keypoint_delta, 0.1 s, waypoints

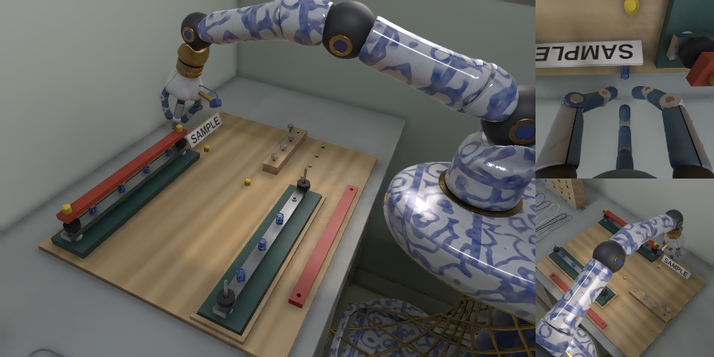R -204 494 878, -29 94 15, -82 -16 -55, 25, tips 0 -20 146, 18 10 147, -18 11 147. Base. Camera 564, 4 61 79, 100 -6 0

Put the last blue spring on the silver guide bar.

R498527499509502494513505503t500500500i499500499m500500500 B500500500
